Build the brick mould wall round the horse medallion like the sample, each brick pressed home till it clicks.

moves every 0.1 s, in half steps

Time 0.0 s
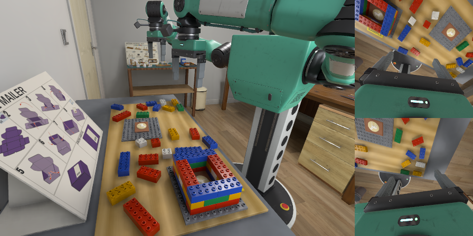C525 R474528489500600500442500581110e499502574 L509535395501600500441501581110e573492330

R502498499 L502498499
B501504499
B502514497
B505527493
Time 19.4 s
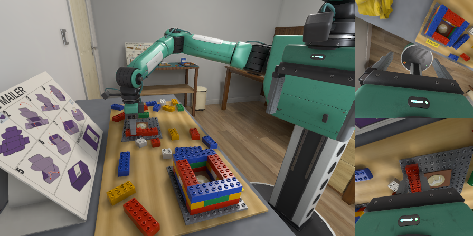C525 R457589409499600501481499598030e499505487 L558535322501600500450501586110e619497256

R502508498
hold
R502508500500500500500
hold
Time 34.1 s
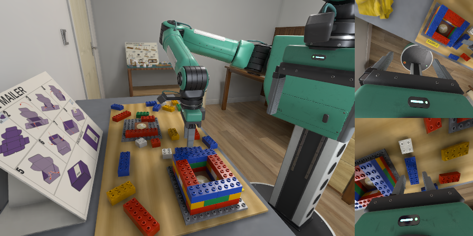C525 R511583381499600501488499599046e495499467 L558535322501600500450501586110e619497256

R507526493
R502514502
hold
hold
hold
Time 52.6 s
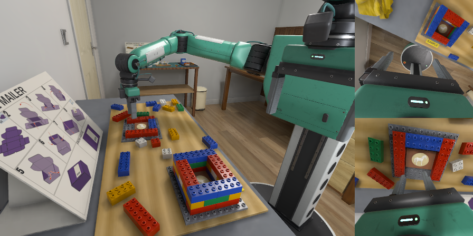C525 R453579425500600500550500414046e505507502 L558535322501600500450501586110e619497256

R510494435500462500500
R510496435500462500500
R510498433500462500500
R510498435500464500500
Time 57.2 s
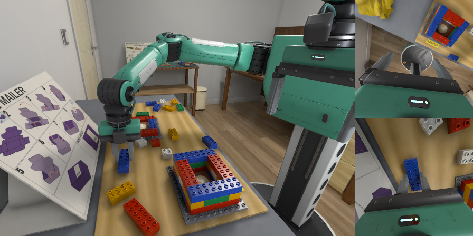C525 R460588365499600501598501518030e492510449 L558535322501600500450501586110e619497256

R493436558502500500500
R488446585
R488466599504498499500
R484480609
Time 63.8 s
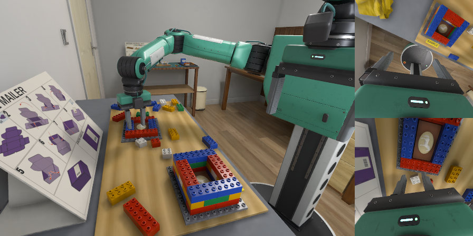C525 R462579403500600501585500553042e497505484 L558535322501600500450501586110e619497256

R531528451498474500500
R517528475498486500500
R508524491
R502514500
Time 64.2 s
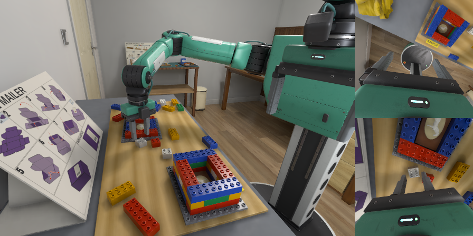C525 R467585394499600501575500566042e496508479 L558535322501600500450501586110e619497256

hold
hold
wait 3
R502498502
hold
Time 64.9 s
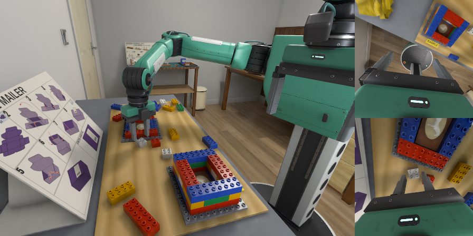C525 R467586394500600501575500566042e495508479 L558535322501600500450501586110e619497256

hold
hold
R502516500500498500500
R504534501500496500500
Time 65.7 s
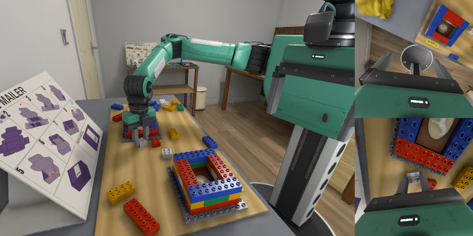C525 R468592394499600500574500567030e495511479 L558535322501600500450501586110e619497256

R502506500500500500500
hold
hold
R502492502
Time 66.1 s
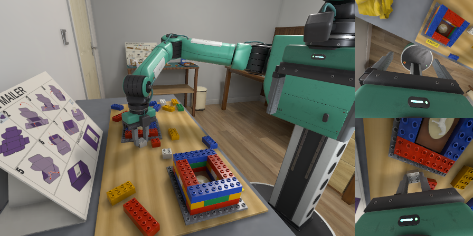C525 R468593394500600501574500567030e495511478 L558535322501600500450501586110e619497256

R503476505500502500500
R505452515500512500500e507474516
R510438532500522500500
R514444555500530500500
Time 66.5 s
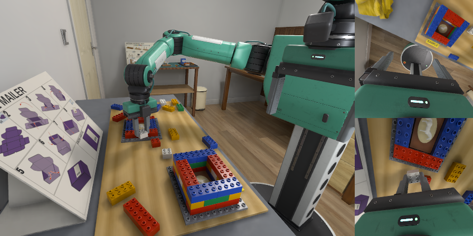C525 R468585397499600500579500561030e497507483 L558535322501600500450501586110e619497256

R515458572500534500500
R516472578500534500500
R518480581500534500500
R518488581502534498500
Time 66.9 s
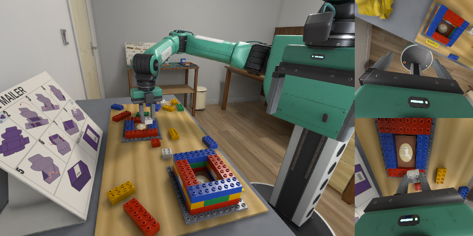C525 R472578413499600500592501540030e503506499 L558535322501600500450501586110e619497256

R516496578502532498500
R513512559500526500500
R511522541500520500500
R507522520
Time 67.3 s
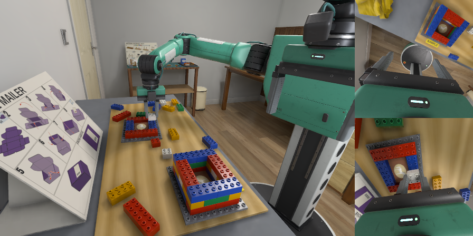C525 R474580426500600500598500521030e510510510 L558535322501600500450501586110e619497256

R503518505
R502510498
hold
R502498500
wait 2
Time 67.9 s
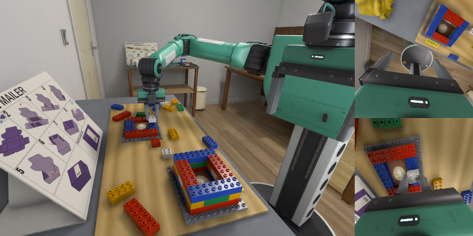C525 R474583427500600500598500520030e510511511 L558535322501600500450501586110e619497256

R502504498
R502510498
R502514498e495496493
R502514500
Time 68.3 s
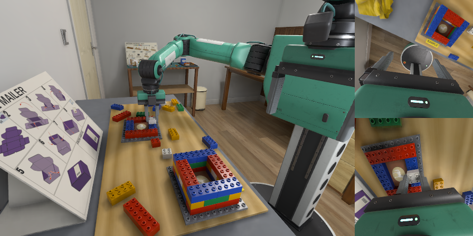C525 R474585427500600500598500520030e509511510 L558535322501600500450501586110e619497256

R502508500
hold
hold
R502516500
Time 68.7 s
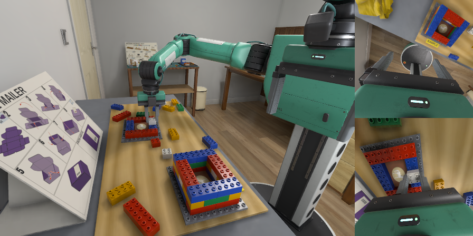C525 R474586427500600500598500520030e509510510 L558535322501600500450501586110e619497256

R502526500
R502528500
R502532500
R502534500
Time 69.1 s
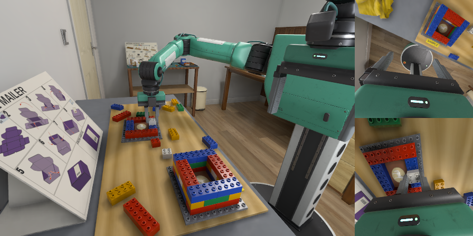C525 R474586426500600500598500520030e509511510 L558535322501600500450501586110e619497256

R502532500
R502518500
R502506502
R502504502
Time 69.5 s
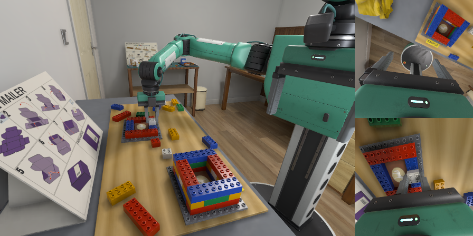C525 R474586426500600500598500520030e509511510 L558536322501600500450501586110e619497256

hold
hold
hold
R502502500500502500516
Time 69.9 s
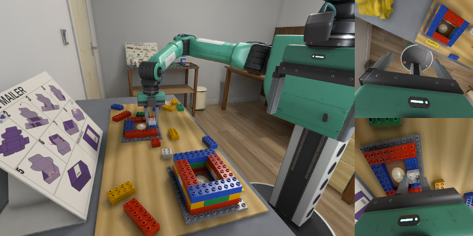C525 R474586426500600500598500520030e509511510 L558535322501600500450501586110e619497256

hold
R502502500
hold
hold
hold
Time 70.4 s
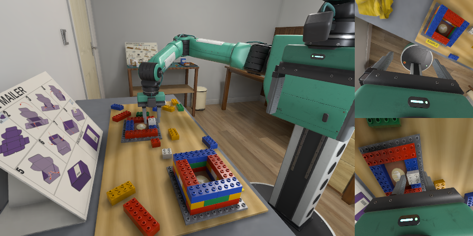C525 R474587427500600500598500519046e509511510 L558535322501600500450501586110e619496256

hold
R502486498
R507472497
R520454489500498500500
R539448479500494500500
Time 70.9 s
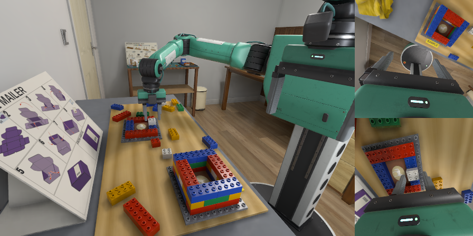C525 R475583426500600500598500519046e510510510 L558535322501600500450501586110e619496256

R562462463500494500500e493480484
R576488453500494500500e485480471
R578510451500494500500
R573520455500494500500
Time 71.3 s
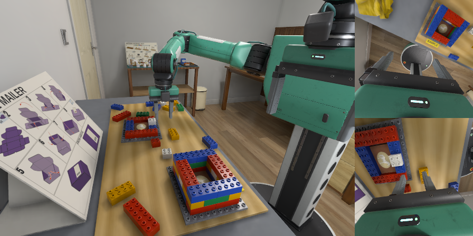C525 R489578417500600500597500524046e507506506 L558535322501600500450501586110e619497256

R557530466500494500500
R539534479
R520530489
R507520497
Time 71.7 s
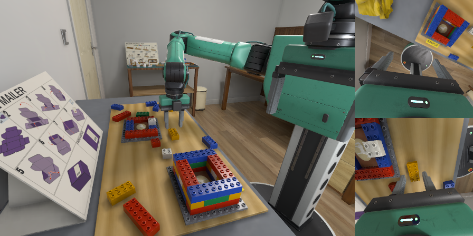C525 R498585411500600501596500527046e504508501 L558535322501600500450501586110e619497256

R502510500
hold
hold
hold
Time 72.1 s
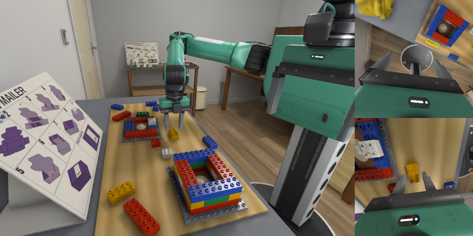C525 R498586411500600500596500527046e504508501 L558535322501600500450501586110e619497256

R502516500
R500534498
R502534498
R500522500500500500460
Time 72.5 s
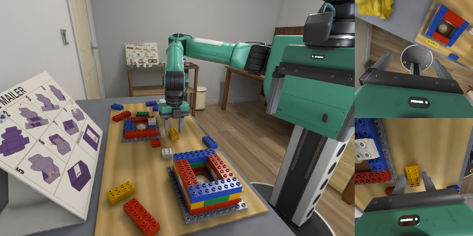C525 R498592411500600501596500527046e503510500 L558535322501600500450501586110e619497256

R502512500500500500460
R502504500500500502460
hold
hold
hold
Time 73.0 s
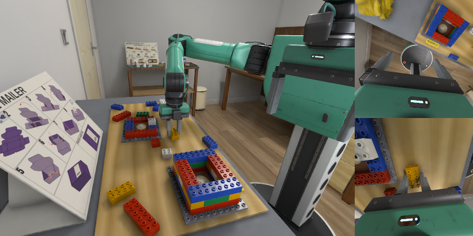C525 R498593411499600500596500527030e503511500 L558535322501600500450501586110e619497256

hold
R502486500
R500464502e504482503
R487434504500502500500
R469416504500506500500
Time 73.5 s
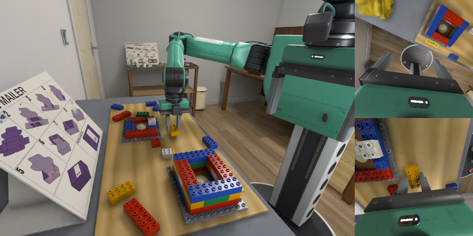C525 R497586412499600500596501526030e504508501 L558535322501600500450501586110e619496256

R439428509500508500500
R418454513500508498500
R416484513500506498500
R433506510500506500500e494500489
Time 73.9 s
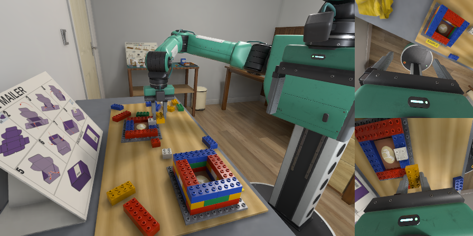C525 R482576414501600500598499521030e505506502 L558535322501600500450501586110e619497256

R464518506
R489518502
R500512498
R502504498
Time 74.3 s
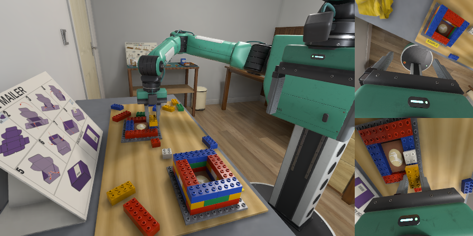C525 R477580415500600500598500519030e504507501 L558535322501600500450501586110e619497256

hold
hold
R504510501
R504520501
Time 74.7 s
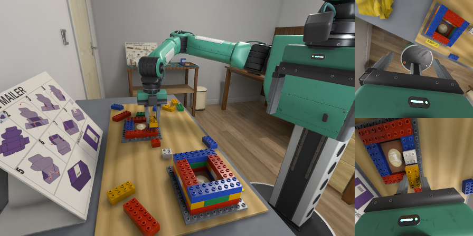C525 R477581414500600500598500519030e504507501 L558535322501600500450501586110e619497256

R502524502
R502520502
R502518502
R502514502
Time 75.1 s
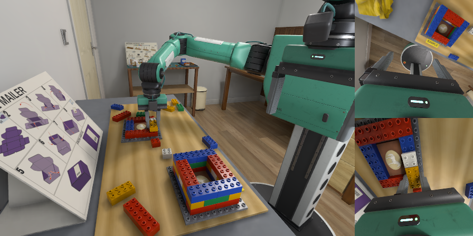C525 R477586415500600500598500519030e504509501 L558535322501600500450501586110e619497256

R502508500
hold
hold
R502500500
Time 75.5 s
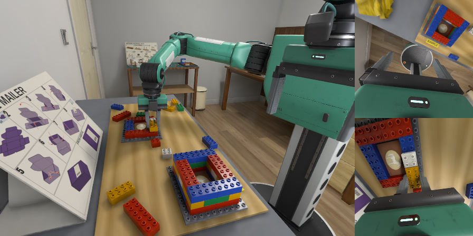C525 R477586415500600500598500519030e504509501 L558535322501600500450501586110e619497256

R502494500
R502492500
R502494500
R502502500
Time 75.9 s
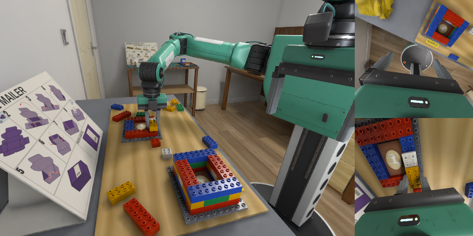C525 R477585415500600500598500519030e504509501 L558535322501600500450501586110e619497256

R502510500
R502508500
hold
hold
R502520500
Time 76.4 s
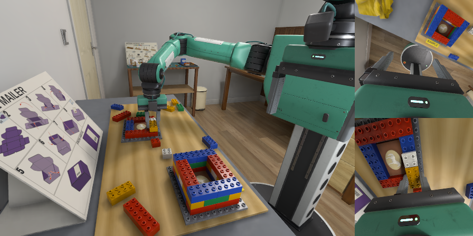C525 R476586415500600500598500520030e504509501 L558535322501600500450501586110e619497256

R502532500
R502536500e494504489
R502540500e494504489
R502542502e495512493
